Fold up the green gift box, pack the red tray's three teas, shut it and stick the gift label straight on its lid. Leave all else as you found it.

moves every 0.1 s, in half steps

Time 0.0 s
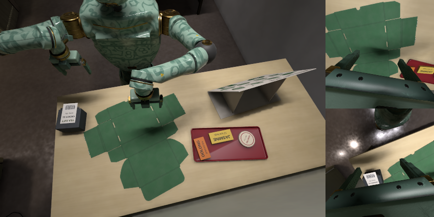C568 R397663363499600500600501507110e329627374 L487662319500600499600500508110e545619360

L501498502
R501496502 L501494502
R499484504e499486504 L501484502e497472510
R499472504e501472510 L499472503e495452516
R499460504498500501500e500460513 L499458504498500501500e492442520
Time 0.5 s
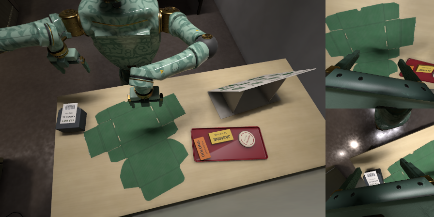C568 R397659363499600500600501507110e329624375 L487658319500600499600500508110e544613361

R501452504e501452515 L499450504e490440520
R501446502e503448516 L501444502e487438519
R500442500e503446516 L500442500e487438519
R500448500e503448514 L500448500e489444517
R501452502e501450515 L501452502e490450514
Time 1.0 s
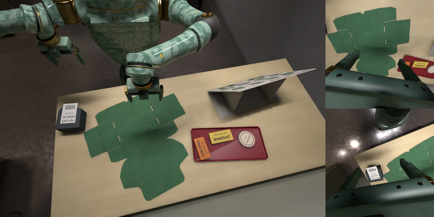C568 R397645364499600500600501507110e330610379 L487643319500600499600500508110e541597366

R501454502e501452515 L501456502e492454513
R500456500e500454513 L501458502e489454512
R500464500e501462510 L498464501e491462510
R500462500e501464510 L500464500e492462509
R500460500499500498500e501458510 L500462500e491460510
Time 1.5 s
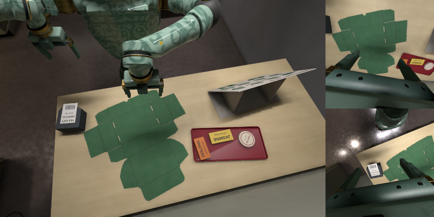C568 R397634363499600500600501507110e330598382 L487632319500600499600500508110e538585369

R501458502e500454513 L500456500e491458510
R501456502e501452510 L501456502e491458510
R502456499e503452509 L500458500e491458510
R502462499e503458508 L500464500e492464507
R500466500e503460508 L500468500e491466505
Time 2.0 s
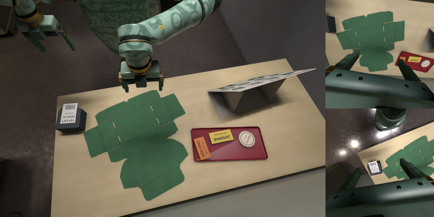C568 R397624363499600500600501507110e331586385 L487623319500600499600500508110e535574372

R500470500e501460508 L500470500e493468504
R500480500e502472506 L500482500e494478502
hold
hold
R499498498500500500500 L499496498500500500500
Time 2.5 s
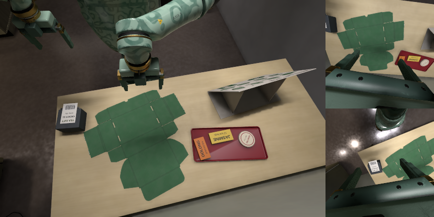C568 R397620363499600500600501507110e331580386 L487619319500600499600500508110e534570372

hold
hold
L501498502
B503498504
B507496509
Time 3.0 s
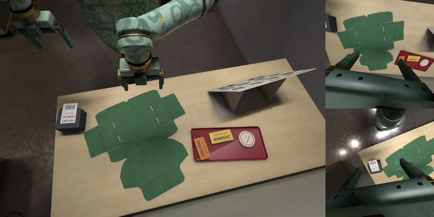C568 R397620362499600500600501508110e331580385 L487619319500600499600500508110e534570372

B511494515
B515491521
B519489526
B522488530
B524487533
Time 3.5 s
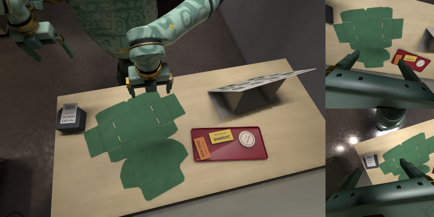C568 R401620347499600500599501517110e332580367 L495619312500600499598500517110e536570370

B525486534
B525485534
B524486534
B523487532
B522488530
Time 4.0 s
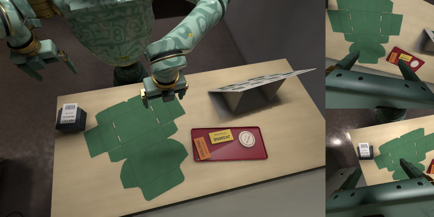C568 R409620328499600500596501529110e338580339 L506619305500600499596500530110e540570368

B519489526
B515491520
B510494514
B506496509
hold
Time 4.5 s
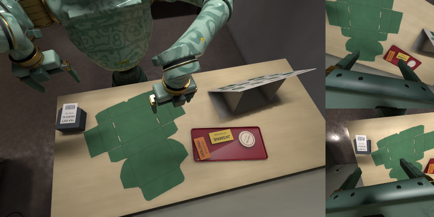C568 R413620319499600500594501535110e343580323 L511619302500600499594500535110e542570367

hold
hold
hold
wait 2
R501500502
R504500505502500499500
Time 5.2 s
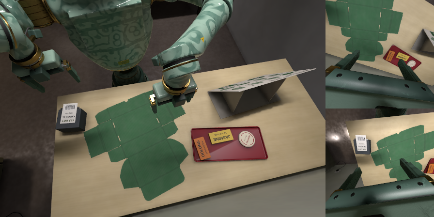C568 R413620320499600500594501535110e343580323 L511619302500600499594500535110e542570367

R509504508507500496500
R517506511510500492500
R522508516513500489500e499506498
R529510524519502487500e499504498
R535510528524504483500e501514496
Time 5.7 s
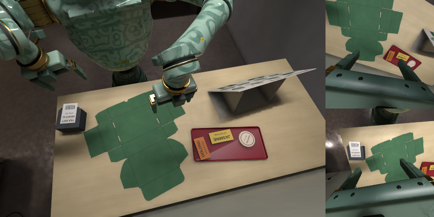C568 R419622324508599513594488533110e343581322 L511619302500600499594500535110e542570367

R543508532529506480500e504520494
R551504538534508476500e504516492
R557500542538512474500e506518494
R564492544543518473500e506522494
R571480541551522470500e504528492
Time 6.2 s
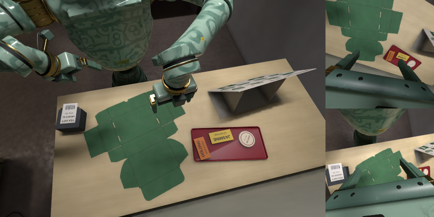C568 R434622335532584543590459513110e345587320 L511619302500600499594500535110e542569367

R575470536557528470500e504532492
R578460524562536472500e508532493
R582446510569542472500e505532496
R582442493576548474500e505538496
R579442467581554479500e503540497
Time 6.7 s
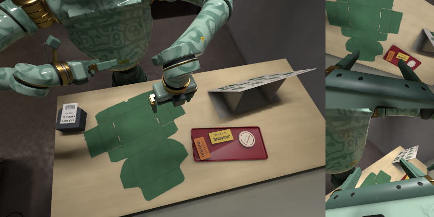C568 R453612339565543563575449458110e347595318 L511619302500600499594500535110e542570367

R577448436587560483500e504540499
R570460408592564490500e506544500
R558482385595566495500e504542501
R543512365602568501500e503544503
R527548349604570507500e502546506
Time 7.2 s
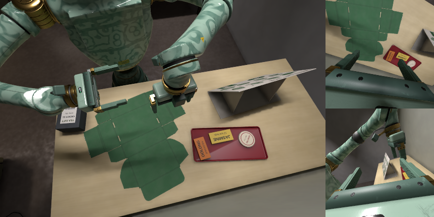C568 R472606309597495522522519404110e349605318 L511619302500600499594500535110e542570367

R511584346606570513500e503548508
R495618356607570516500e504548507
R481634376604568520500e508542506
R473638397598564522500e514540504
R472626419591562520500e522540501
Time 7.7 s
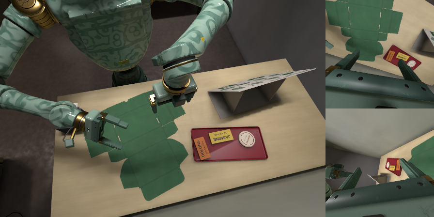C568 R469638276591521464466587465110e351616319 L511619302500600499594500535110e542570367

R473614446582554518500e525536500
R471608470579550520500e527534499
R468602492575544521500e527532499
R469596515571540522500e527530499
R470588531568536521500e527526499
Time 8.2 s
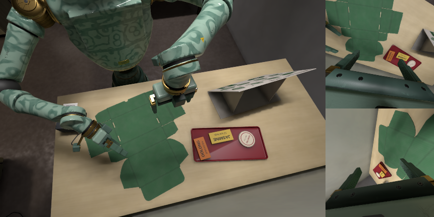C568 R461666272565566461451575545110e358625319 L511619302500600499594500535110e542570367

R472578543563530523500e526524502
R473568551556522523500e524524502
R474556555553518520500e522522503
R477544556547514520500e520522504
R479534556543512519500e518518502
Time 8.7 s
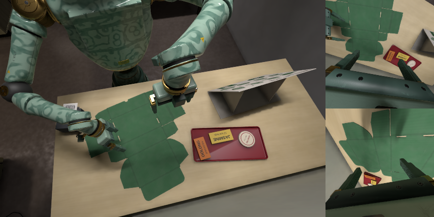C568 R454682286544589490453532582110e363632320 L511619302500600499594500535110e542570367

R482528553537508517500e516516503
R484520546530506515500e514514504
R484514541525504512500e512512504
R489508535520502510500e511510502
R492506526518500509500e509508501
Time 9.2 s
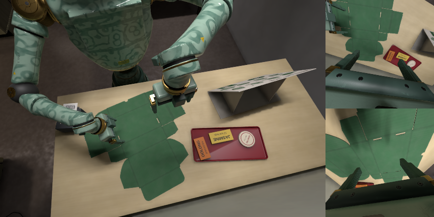C568 R450687297533594511455505589110e367636321 L511619302500600499594500535110e542570367

R494504519513500506500e506506500
R498502511e503502501
R498500505503500501500e501502502
hold
hold
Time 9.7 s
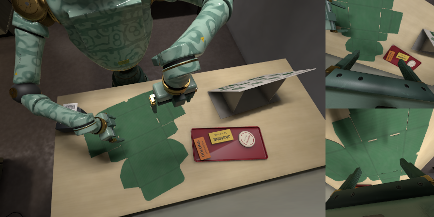C568 R449687299531594516455500589110e368637322 L511619302500600499594500535110e542570367

hold
R508506506500500500487 L481530519500520500500
R516512509500500500471 L462564538499540498500
R521514512 L454584550499548498500
R523514511498500501484 L448588553499548498500
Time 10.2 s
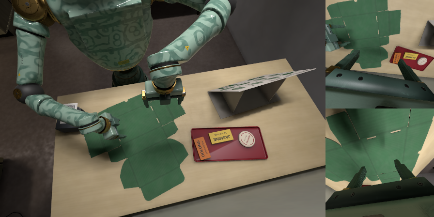C568 R452689300531594516455499589081e370638322 L505631308501600499599499512110e546576367

R523512513 L443588557500548500500
R524508515500500500483 L438588561500548500500
R527506516 L438586561499546498500
R526508514500500500484 L437584562499548498500
R526512514 L437584562500548500500
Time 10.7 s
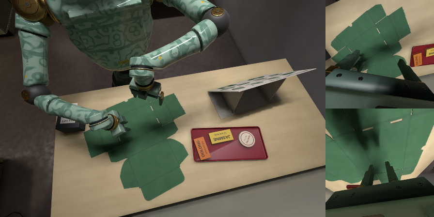C568 R460693304530594516455500589032e376640322 L487657325503600498593497463110e546590364

R522516514500500500484 L439584563500548500500
R518520511 L440586560500548500500
R513524508 L442588558497546499500e468576488
R508528506 L445592555497546499500
R505530502 L449596549500548500500
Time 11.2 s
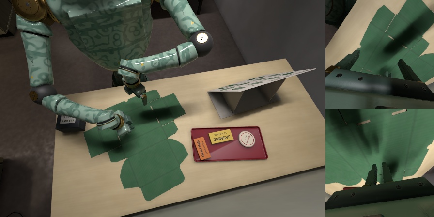C568 R464699307530594516455500589016e380643324 L471682341503600496568495427110e538609361

R503530501 L457604542500548500500
R500530500 L469604532497544499500
R500524500 L483590518497528499500
R500516500 L492566509500512500500
R500508500 L501534502500504500500
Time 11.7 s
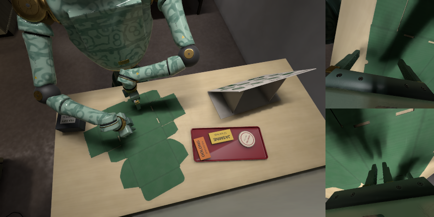C568 R464706307530594516455500589016e381646326 L465705346503600495545495411110e530628363

hold
L500500500
hold
R498502501 L502502499500498500500
R497522503 L508522499503490501500
R496544506499500503500 L513540500503482501500
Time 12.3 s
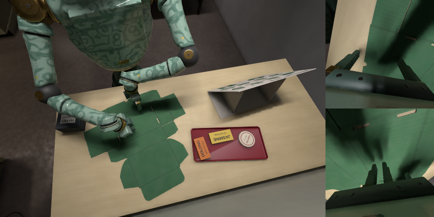C568 R463709307530594516455500589016e381647327 L466709346502600496549496413110e530630364

R498540507 L511538496
R501526504 L508524493500496500500
R503516501 L506510492500498500500
R501516502 L506504487
R503520501 L507504485
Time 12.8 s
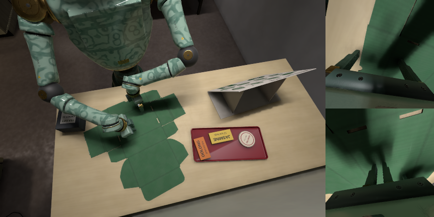C568 R463713307530594515455500589016e383649329 L468713344502600497553497415110e531633366

R503522501 L507504485496500501500
R503524501 L506502487489500512500
L505498490481500525500
L505498490477500533500
L503498490479504530500
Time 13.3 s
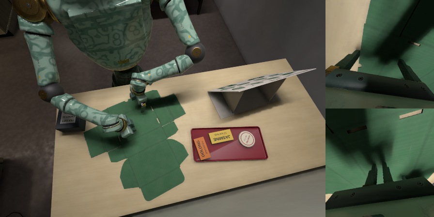C568 R463713307529594515455500589016e383649328 L468712344483597486553497415110e540635373

L498496488487516519500
L493494485492528507500
L495484485485520494500
L501472489475508489500
L502466489475502489500
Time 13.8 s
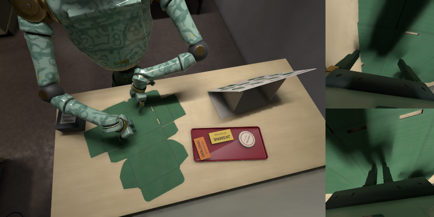C568 R463713307529594515455500589016e383649328 L467709342479595477540487409110e544635376

L504466486482498491500
L507462483493494485500
L511460477501492478500
L513460470506490475500
L517462463508488474500
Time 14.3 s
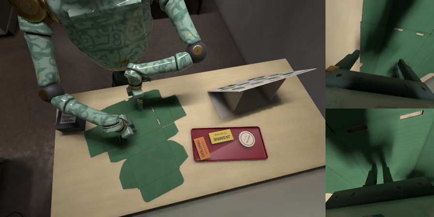C568 R464713307530594514455501589015e383649328 L469699339498597475541479411110e539630369

L522466452512488479500
L527474444516490484490
L529488437520494495500
L531504435519496506500
L526518440511498507500
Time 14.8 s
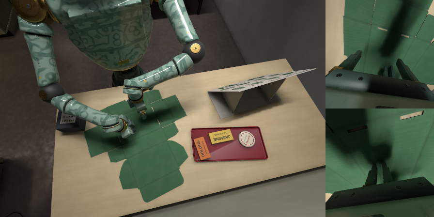C568 R464713307530594514455500589015e383649328 L476695326503600495545494411100e535623363

L523522450
L519530457
L517538463
L512540473500500500500
R498522507 L509538482
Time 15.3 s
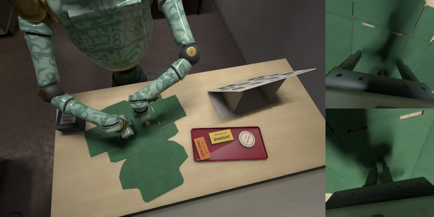C568 R464713307530594514455501589015e383649328 L480704317503600495545494411100e531627363

R498516507 L506532487
R496510506 L503524490
R496508506 L501510496
L499498503
L494472513
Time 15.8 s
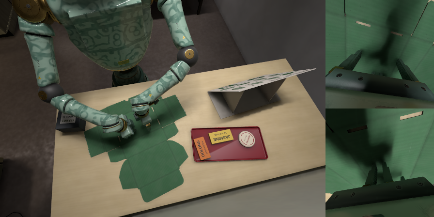C568 R464713307530594515455500589016e383649328 L481708316503600495545494411100e530630364

L488448525
L479438545
L475442563
L487444572
L506448572502500499497
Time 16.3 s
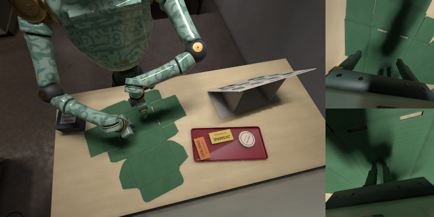C568 R464713307530594515455500589016e383649328 L477692330503600494545493411100e537622364

L518466578
L525486586504500501496
L527498590
L528500590504500501500
L527500590
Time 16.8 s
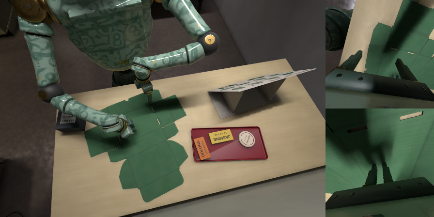C568 R464713307530594515455500589016e383649328 L483689353502600496545495411096e549619371

L527504590504500501500
L526514588
L522524583504500501500
L515532563504500501500
L508532542503500501500
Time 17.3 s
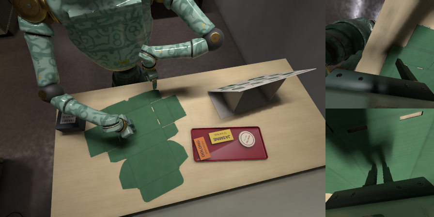C568 R463713307530594515455500589016e383649328 L488694373501600499545498411096e557623381

L503520520503500501500
hold
L500500500
hold
L496498495500500500504
L482498472
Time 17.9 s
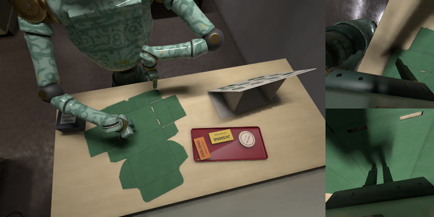C568 R463713307530594515455500589016e383649328 L488696375501600499545499411100e557625382

L467498446497500499507
L456496426497502499500
L451496419497502499503e447502450
L449496418497502499500e445504455
L450502420
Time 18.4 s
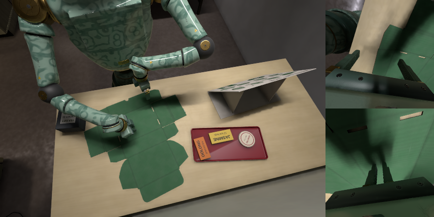C568 R463713307530594515455500589016e383649328 L477695356502600498544497410110e544625370

R497512503 L455526431496502499500
R497516503 L463552447
R497518503 L474562469496502499500
R497522503 L486556484
L499534484
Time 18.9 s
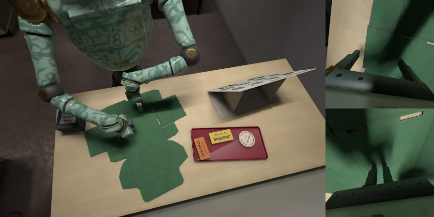C568 R463713307530594515455500589016e383649328 L468707343503600496543495410110e532632366

R497524503 L509508478
L511488477
L510476480
L514466472
L517462463
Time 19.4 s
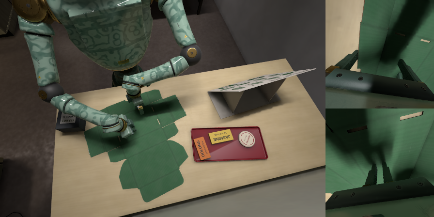C568 R463713307530594515455501589016e383649328 L471703338503600495542495410110e534629365

L522464454
L525470449497500499490
L524478447
L524486447
L523500450
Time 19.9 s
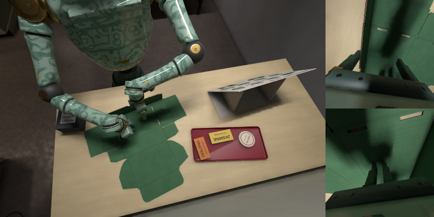C568 R463713307530594515455500589016e383649328 L476696326503600495542494410100e535624364

L521514451
L521528455
L519540462
L514544472
L510540480
